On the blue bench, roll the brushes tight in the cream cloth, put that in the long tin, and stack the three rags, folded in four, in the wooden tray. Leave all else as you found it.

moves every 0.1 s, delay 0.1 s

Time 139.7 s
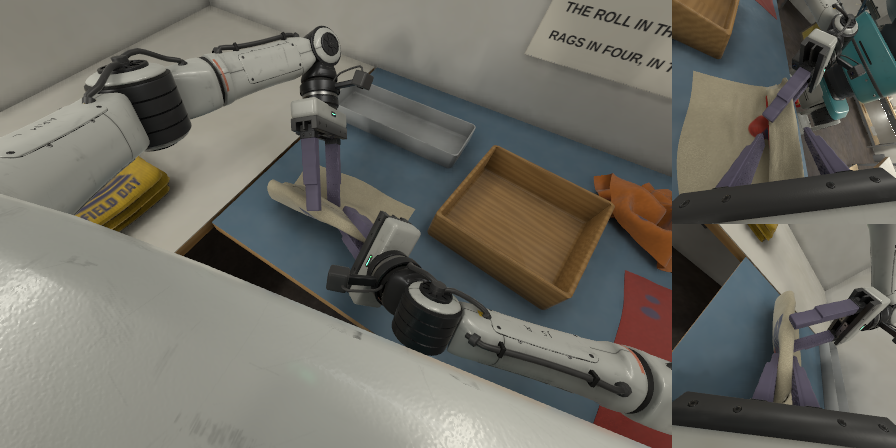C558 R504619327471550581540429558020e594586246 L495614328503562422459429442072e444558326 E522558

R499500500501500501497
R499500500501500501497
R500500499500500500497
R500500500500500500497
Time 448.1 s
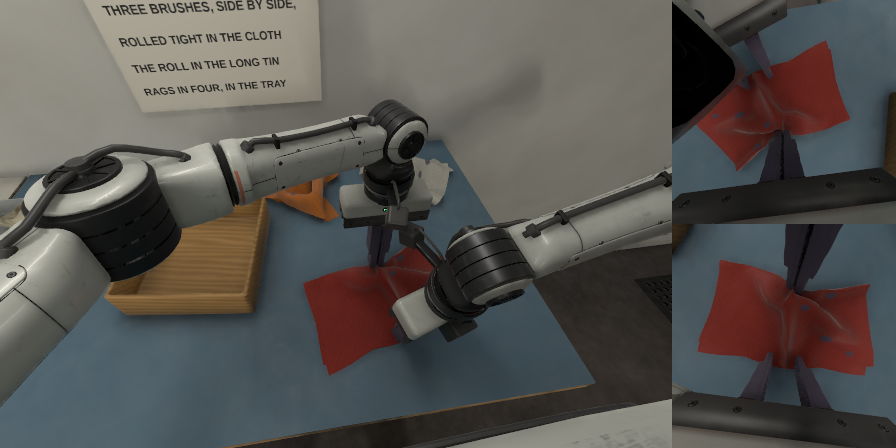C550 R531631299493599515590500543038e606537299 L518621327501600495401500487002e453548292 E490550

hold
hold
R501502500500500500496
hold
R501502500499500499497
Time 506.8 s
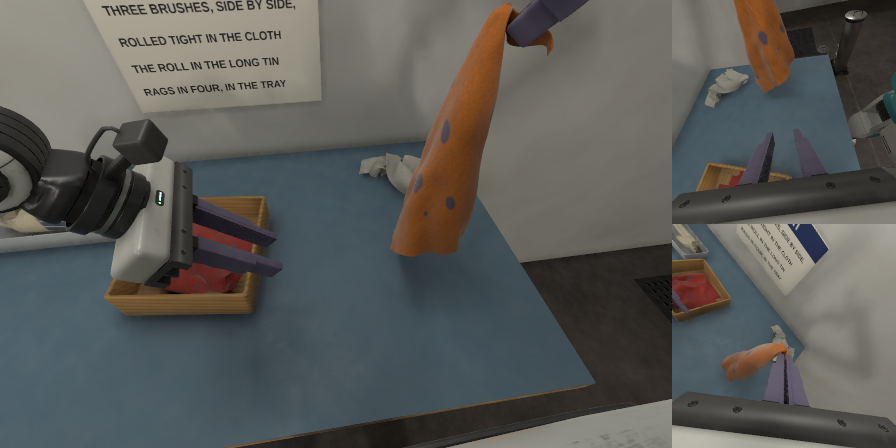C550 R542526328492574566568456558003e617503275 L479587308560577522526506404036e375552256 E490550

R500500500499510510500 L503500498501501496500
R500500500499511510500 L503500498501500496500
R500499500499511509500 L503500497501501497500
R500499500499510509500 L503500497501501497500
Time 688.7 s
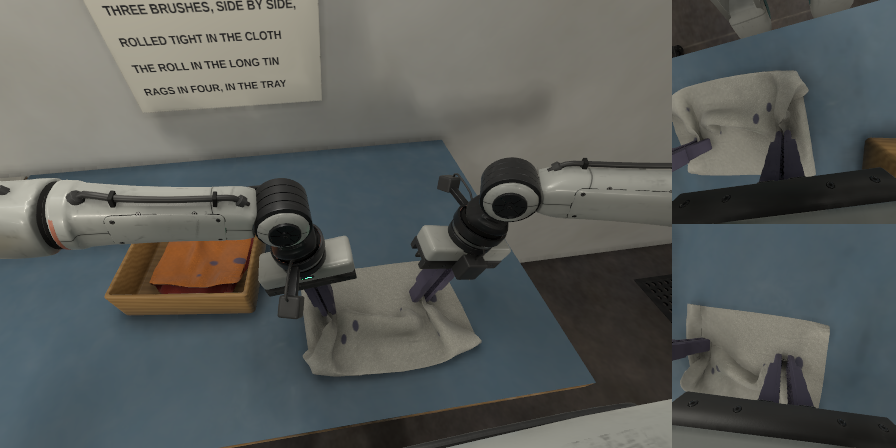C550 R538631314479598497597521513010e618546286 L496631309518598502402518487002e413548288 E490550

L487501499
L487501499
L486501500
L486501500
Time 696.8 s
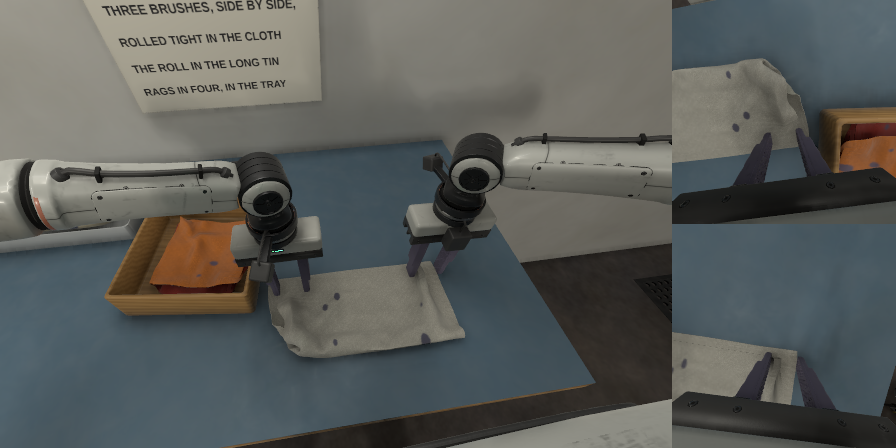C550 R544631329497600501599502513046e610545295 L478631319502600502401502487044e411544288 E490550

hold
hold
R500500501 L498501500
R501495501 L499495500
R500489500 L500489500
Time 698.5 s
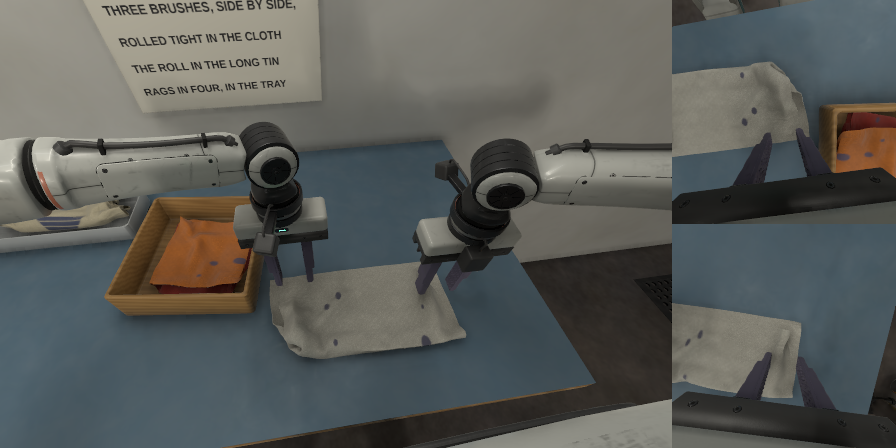C550 R544623314499600504599501513045e615543290 L481624321502600495401501487044e414542289 E490550

R493498477501500500500 L510500503497500500500
R492499478 L510500503
R490499482501500500500 L511500502498500500500
R489500486502500500497 L511500503497500500500
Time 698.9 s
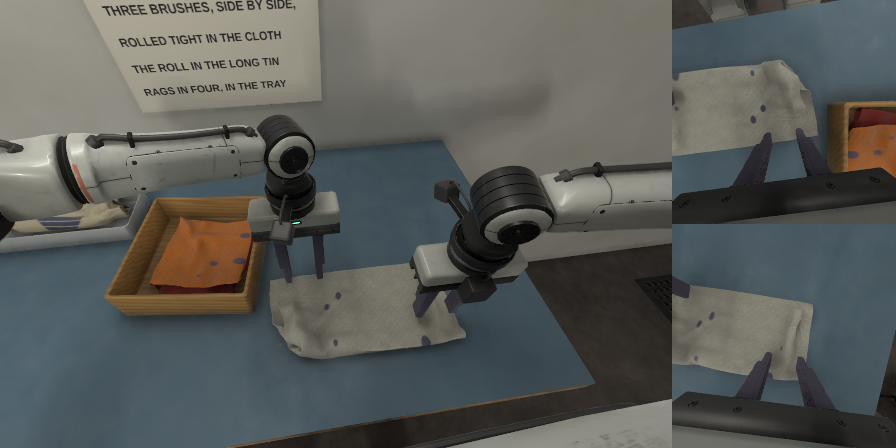C550 R540623303499600506599500513045e614543291 L486624322501600491401500487044e421543291 E490550

R488500489 L512500503
R486500491501500500500 L513501503498500500500e515499503
R483501491502500500500 L514501503498500500500
R481501491502500500500 L516501504498500500500
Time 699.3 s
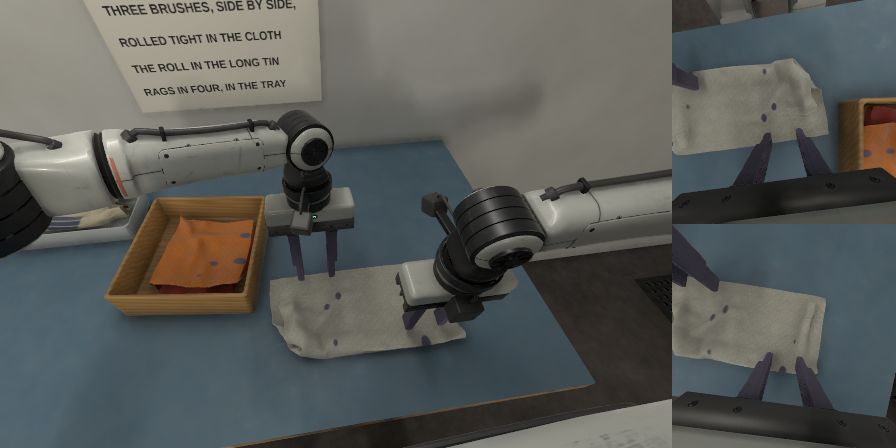C550 R535623299499600509599500512042e611544294 L491624323501599487401500487044e427543293 E490550

R479501492502500501500 L518502503498500499500
R476502493502500501500 L518503503
R474503493502500500500e469506518 L519503503499500500500
R472503493502500500500e467505518 L520503504499500500497
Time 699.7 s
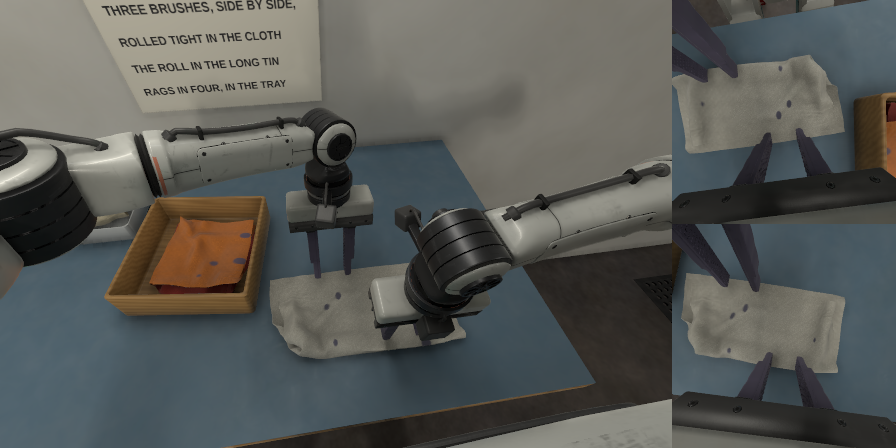C550 R525623296499599512599500512042e600547302 L499625325502599485401500487044e435545293 E490550

R471503494502500501500e466506515 L522504504499500499500
R473502495503500501500 L521504503499500499500
R483501497 L513502502
hold
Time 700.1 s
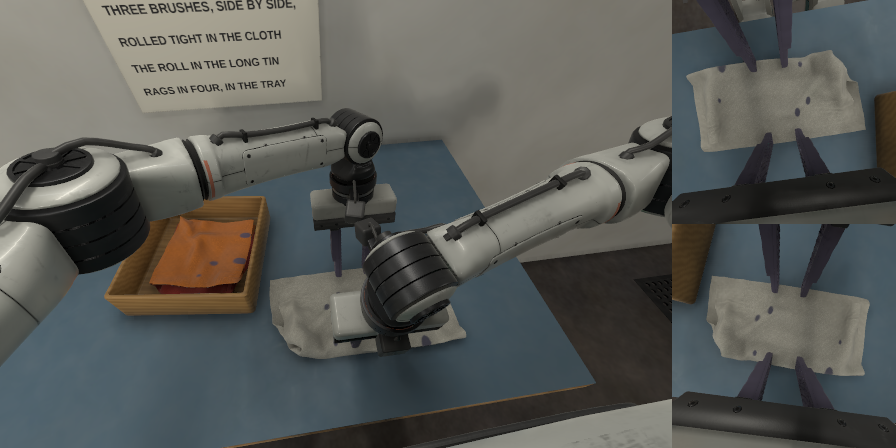C550 R513624293498599516599500512042e585550309 L508626326502598482401500487041e447547293 E490550

R499500500
hold
hold
hold
R501505500 L500503500
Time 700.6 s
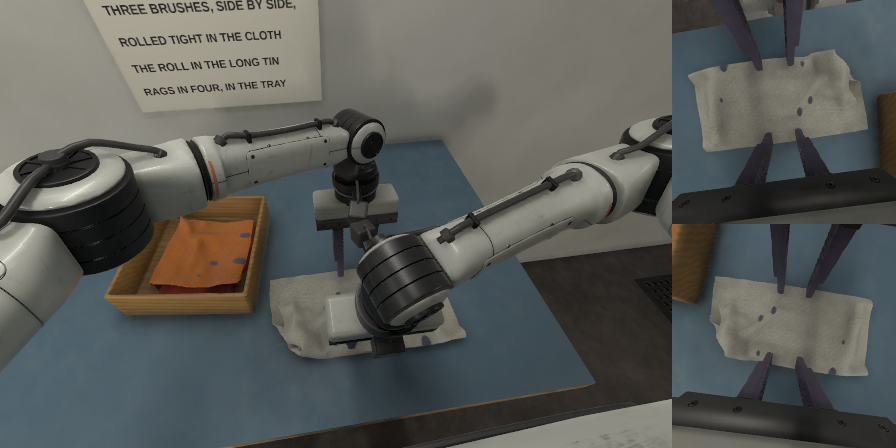C550 R512624293498599516599500512042e583550309 L508627326503598483401500487041e448547293 E490550

R501509500 L500506499
R501511500 L500508499
R501511500 L500508500
R501510500 L500507499
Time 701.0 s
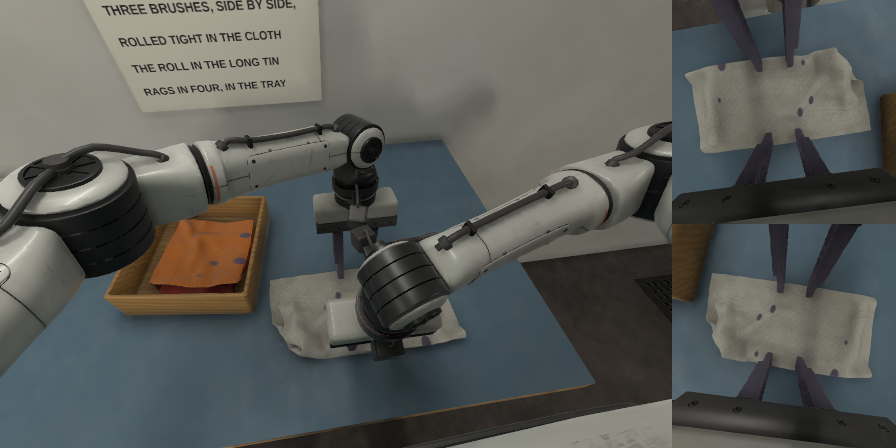C550 R512628293498599516599500512042e584552309 L508629326503598483401500487041e448549293 E490550

R501510500500500500497 L500507499
R500506500
R500503500500500500490 L499502500
R500503500499500500490
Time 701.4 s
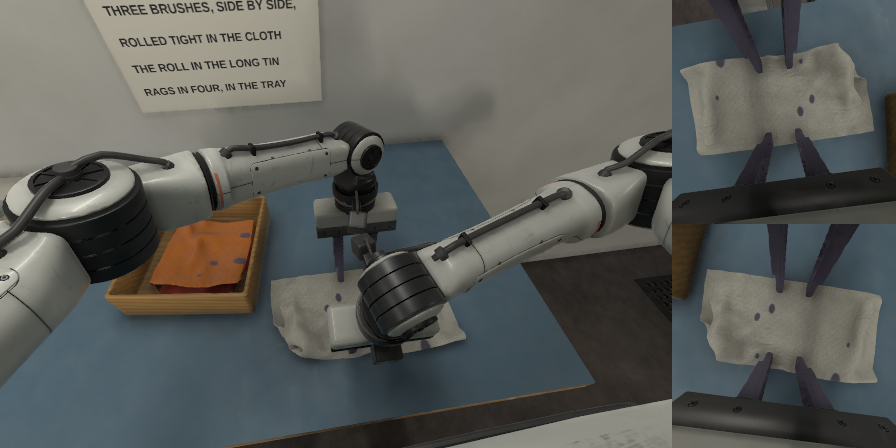C550 R513631293498599516599500512042e584554308 L509631326503599483401500487041e448550293 E490550

R500503500499500500490
R501503500500500500509
hold
hold
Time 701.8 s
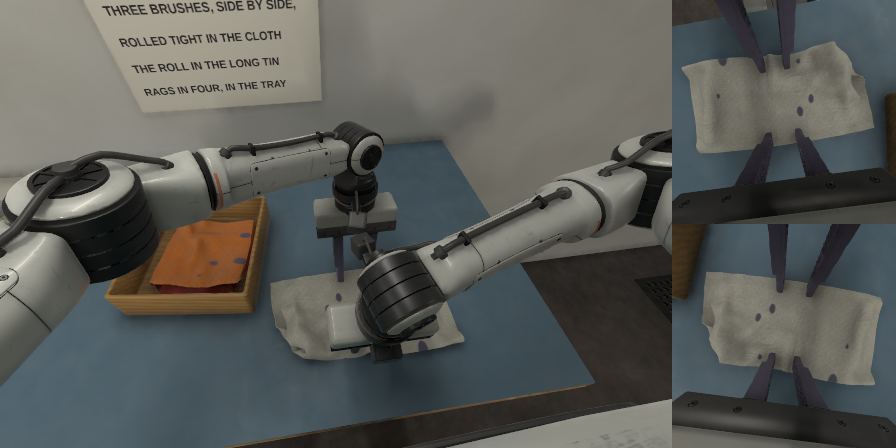C550 R512631293498599516599500513032e584554308 L509631326503599483401500487041e448550293 E490550

hold
hold
hold
hold
R501503500500500500496 L499502500499500500496
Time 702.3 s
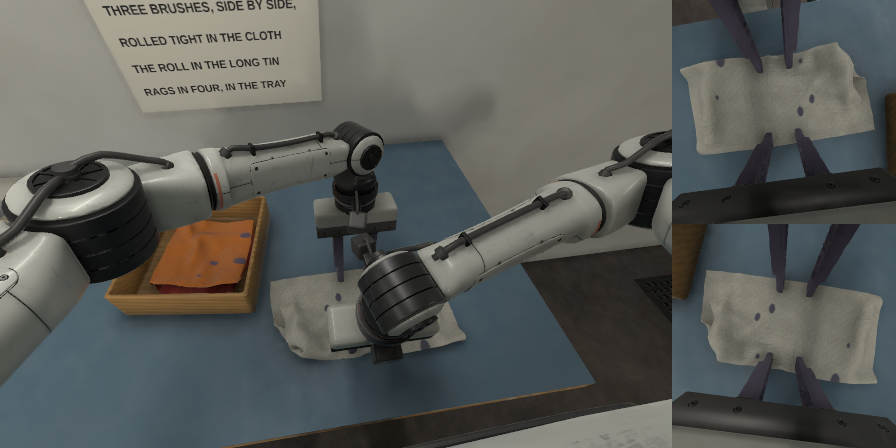C550 R512631293498599516599500513041e584554308 L509631326503599483401500487041e448550293 E490550

hold
R501503500500500500496 L500502500500500500496
L500502500500500500497
R500503500499500500497
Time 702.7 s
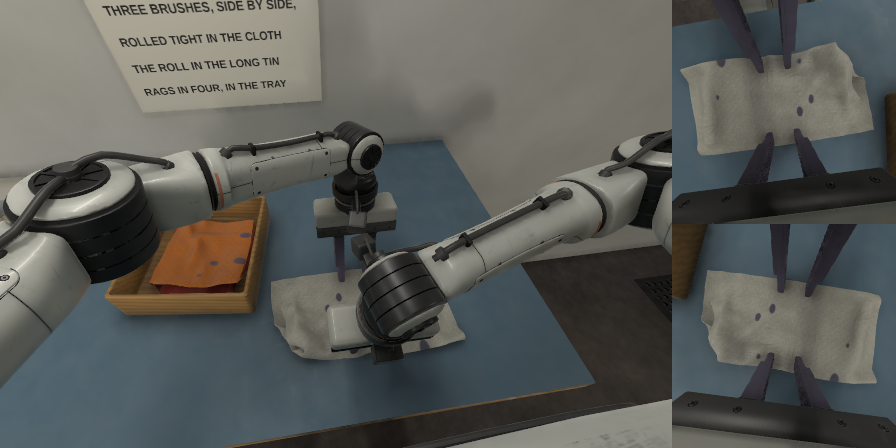C550 R513631293498599516599500513037e584554308 L509631326502598483401500487034e448550293 E490550

hold
R501503500500500500500
hold
hold
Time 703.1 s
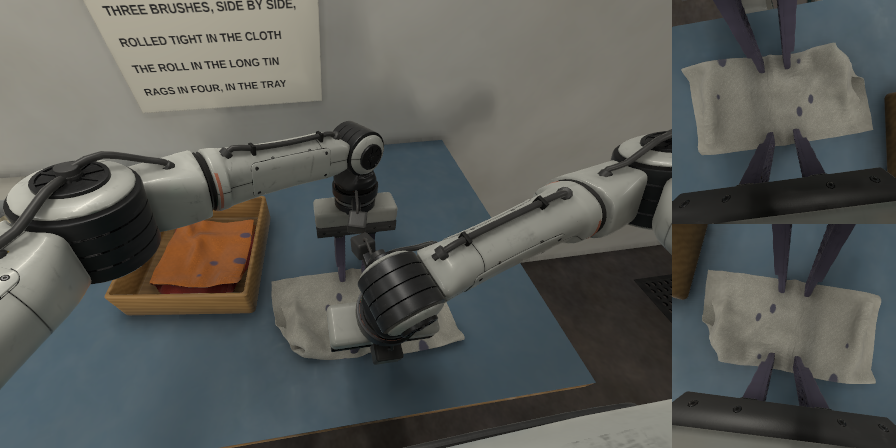C550 R513631293498599516599500513034e584554308 L508631326502598483401500487034e448550293 E490550

hold
R501503500500500500496 L500502500500500500496
hold
R500503500500500500497 L500502500500500500496
hold
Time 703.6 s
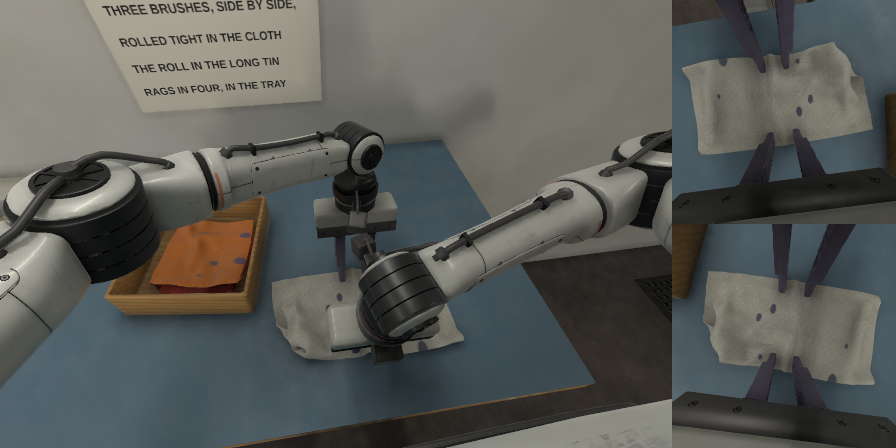C550 R513631293498599516599500513031e584554308 L509631326502598483401500487034e448550293 E490550

hold
L499502500500500500497
hold
hold
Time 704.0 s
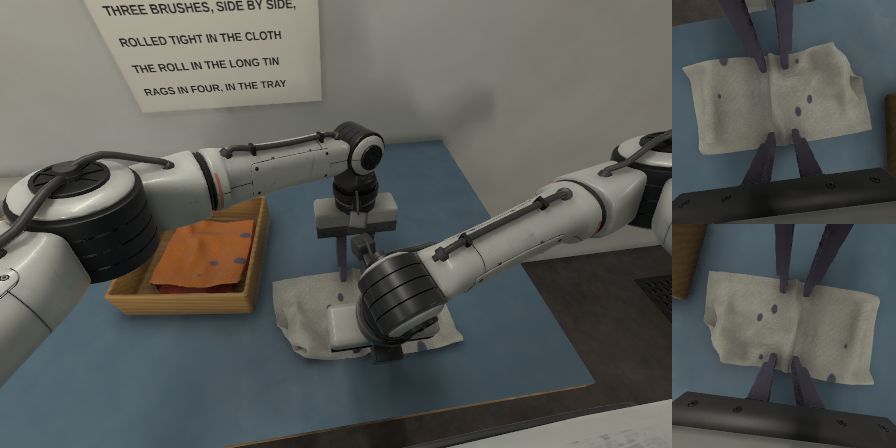C550 R513631293498599516599500513028e584554308 L508631326502599483401500487030e448550293 E490550

hold
hold
R501503500499500500496 L500502500499500500496
hold
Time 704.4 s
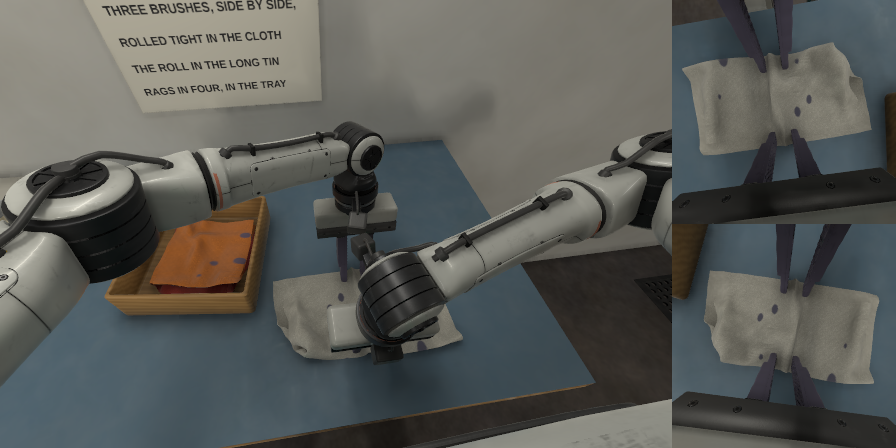C550 R513631293498599516599500513028e584554308 L508631326502599483401500487023e448550293 E490550

R500503500500500500496
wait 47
R501503500500500500496 L500502500500500500496
hold
R500503500500501500496 L500502500500500500496
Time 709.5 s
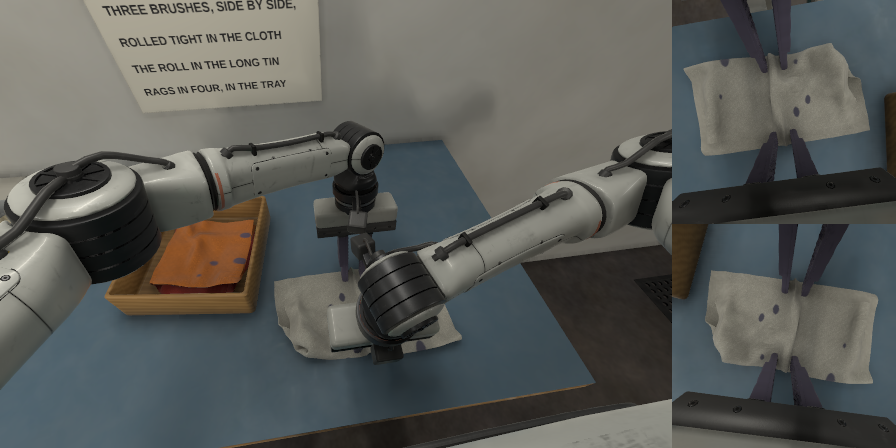C550 R513631293498599516599500513024e584554308 L508631326502598483401500487023e448550293 E490550

hold
R501503500499500500497 L499502500500500500497
hold
hold
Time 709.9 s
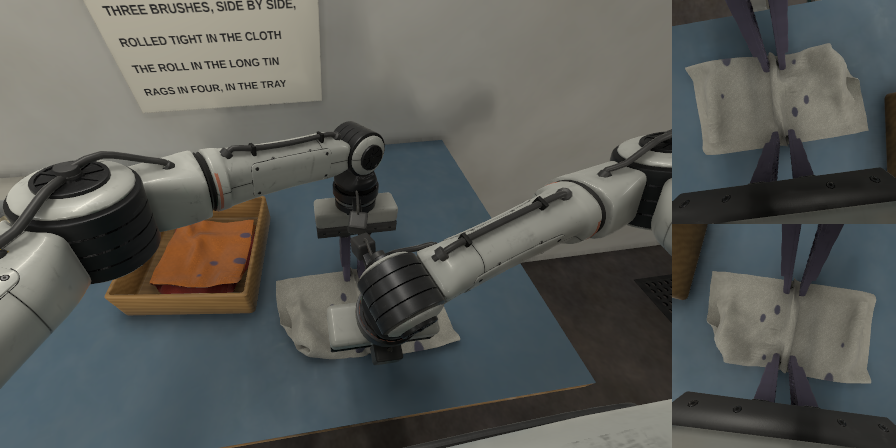C550 R513631293498599515599500513017e584554308 L508631326502599483401500487016e448550293 E490550

hold
R501503500500500500496 L500502501499500500496
hold
R500503500500500500497 L500502500500500500497
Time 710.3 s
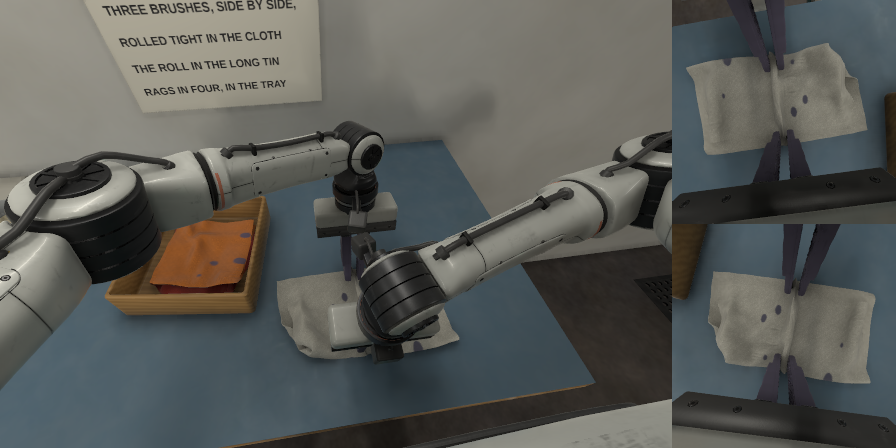C550 R513631293498599516599500513013e584554308 L508631326502598482401500487012e449550293 E490550

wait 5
R501503500500500500497 L500502500500500500497
L500502500500500500505
hold
hold
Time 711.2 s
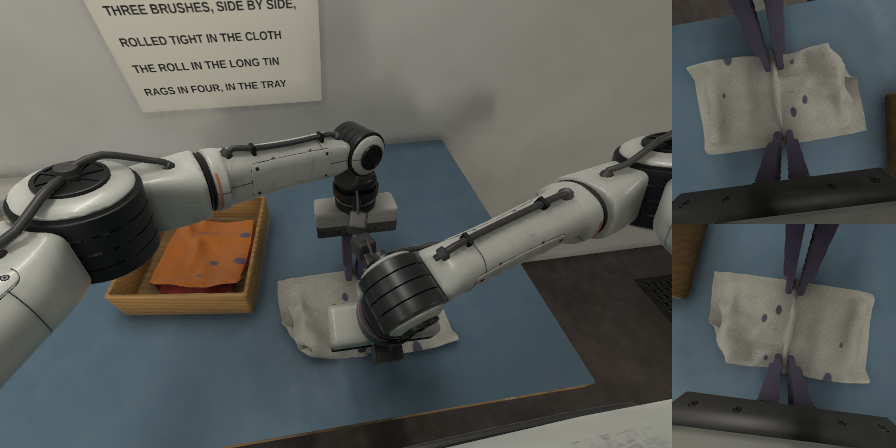C550 R513631293498599516599500513011e584554308 L509631326502599483401500487009e448550293 E490550

hold
R500503500 L499502500499499500505
hold
R500503500500500500497 L499502500500500500500
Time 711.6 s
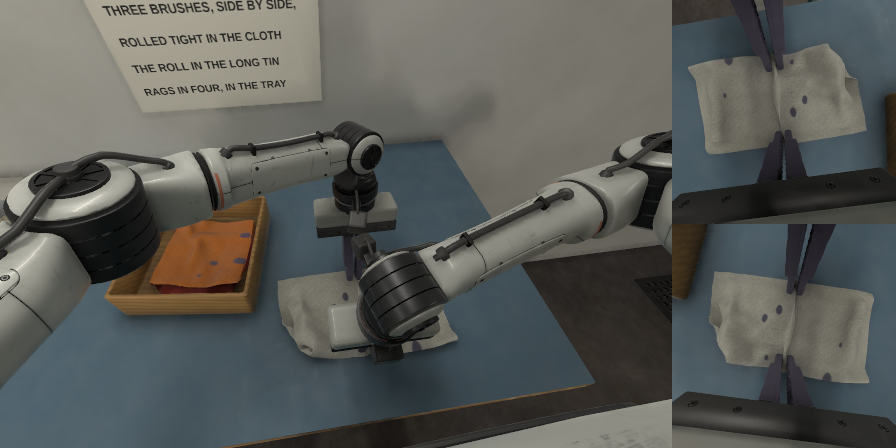C550 R513631293498599516599500513009e584554308 L508631326503598483401500487005e448550293 E490550

hold
R500503500499500500497
hold
hold
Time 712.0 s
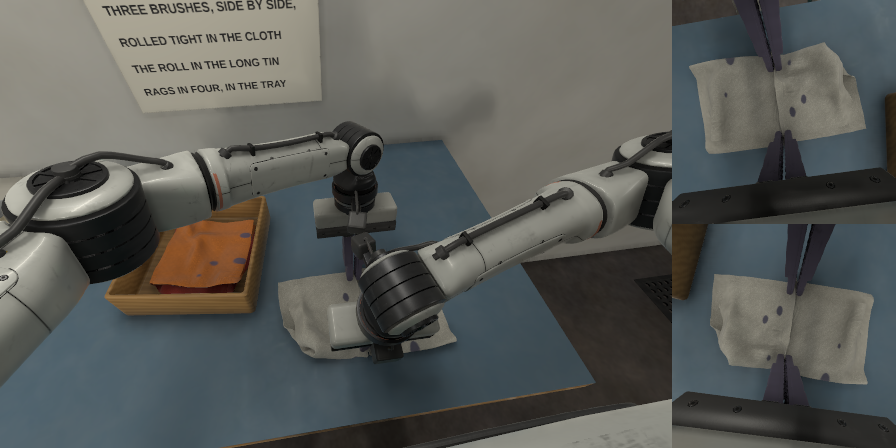C550 R512631293498599515599500513003e584554308 L508631326503598483401500487004e448550293 E490550

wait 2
R500495499500500499505 L500494500
R500487499 L500486500e498489502
R499480500500500500500e499487503 L500480501501500500500
R500478500e500483503 L500478501
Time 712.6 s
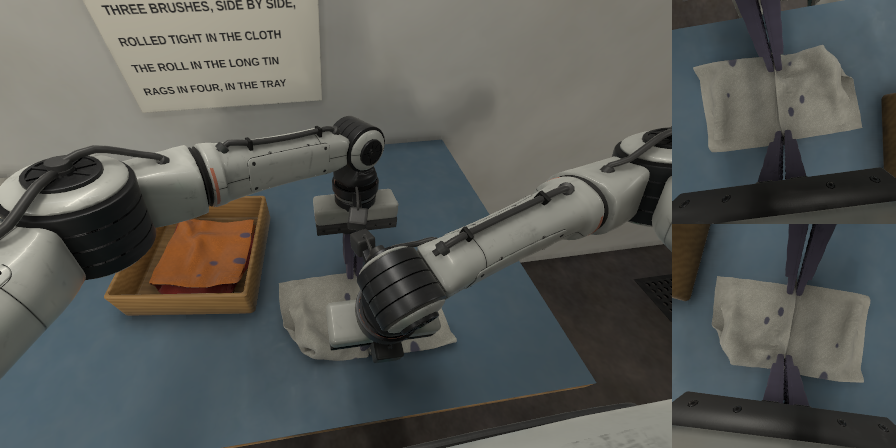C550 R512628293498599516599500513003e584552308 L509628325503598483401500487004e447548293 E490550

R500477500e499486502 L500477501501500501500
R500476500e500486502 L500475501
R500473500500499500500 L499472500500499500500
R500469500500498500500 L498469500500498500500
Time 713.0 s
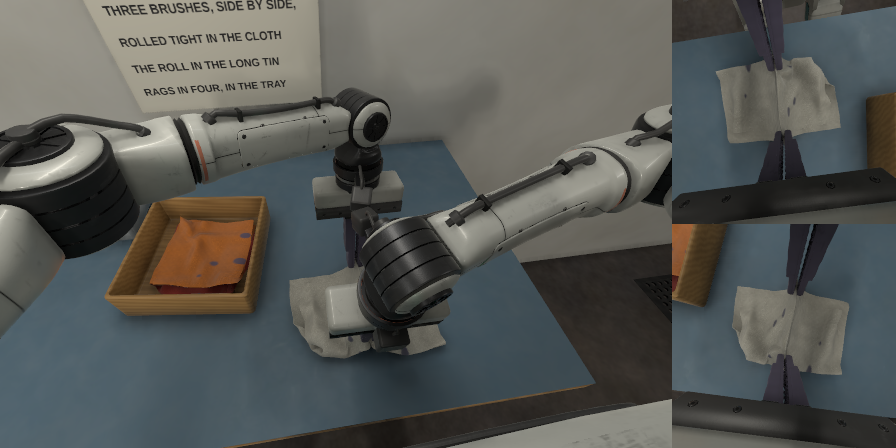C550 R512618293498599516599500513003e584546310 L508618326502599484401500487004e446542294 E490550

R500467501499497500500 L496466501500497500500
R501466502499495500500 L495466501500495500500
R501467502500494500500 L495468502500494500500
R500470503500494499500 L494470502500494500500e494482499
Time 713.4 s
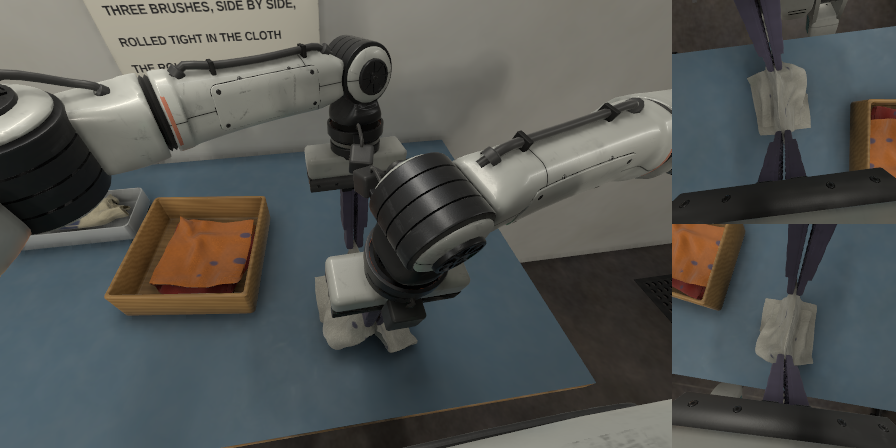C550 R512603294496599515598501518003e585537310 L507603326503599485402500482004e443534294 E490550

R499473505500493498500 L491473503500493500500e492484499
R498476506500491498500 L489476504500491499500e488488499
R497478509501490498500 L486478505500489498500e483487498
R495479512501488498500 L484478506501488498500e480488497
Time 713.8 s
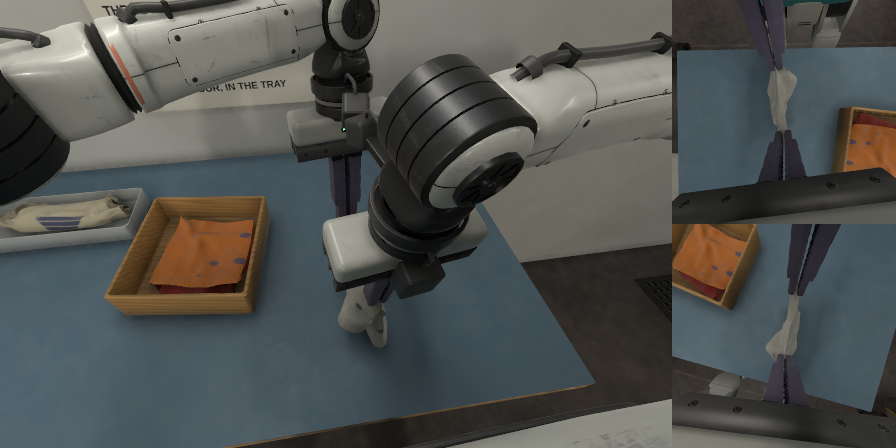C550 R512590296497599515596499529003e585530309 L503590327505599485404501471004e439528293 E490550

R494480515501486498500 L482479508501486498500
R493481517502485498500 L479481509501485498500
R493483519502485497500 L477484509501485497505
R492485520502485497500 L477485510502485497500
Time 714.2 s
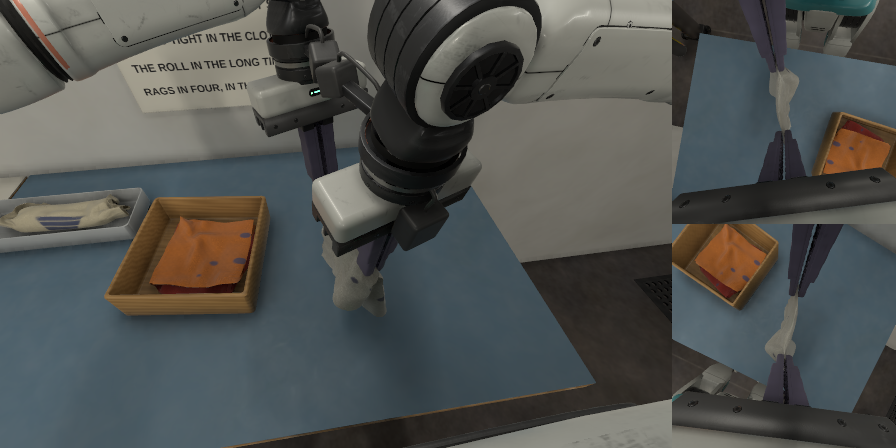C550 R510581302496599516588496548003e584526309 L495581331511599489413505452004e429523292 E490550

R491488520502485497500 L476488511502485497500
R491491521503485497500 L475491511502485498500
R488493522504485497500 L473493511502485497500
R484494522504486497500 L471494511503486497500e473496489
